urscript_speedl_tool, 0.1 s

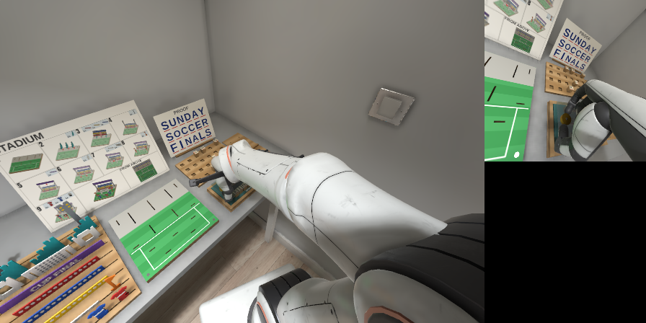R -65 597 467, 0 100 -1, -29 1 96, 16, tips 24 41 154, 25 91 155, 9 64 89, -14 61 79, -31 59 72. Camera 637, 0 70 72, 100 0 0

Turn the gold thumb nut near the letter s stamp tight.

speedl(in_tool([0.000, 0.000, 0.000, -0.02, 0.03, -0.54]), a=5)
rq_move(225)
set_thumb([0.000, 0.000, 0.000])
set_index([0.000, 0.000, 0.000])
set_middle([0.000, 0.000, 0.000])
set_ring([0.000, 0.000, 0.000])
set_little([0.000, 0.000, 0.000])
